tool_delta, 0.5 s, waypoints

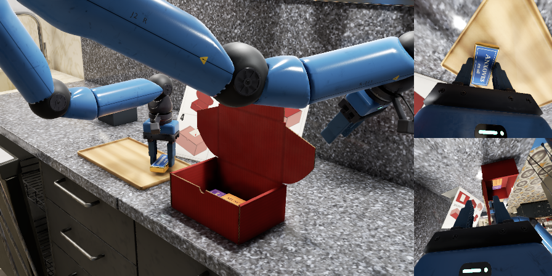R 261 318 906, -40 79 47, -75 1 -66, 45. L -134 544 1298, 0 100 0, -96 0 27, 45. Base. Camera 576, 0 34 94, 100 0 0

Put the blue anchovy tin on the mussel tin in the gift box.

R500500500 L525484443499499528491 B500500500
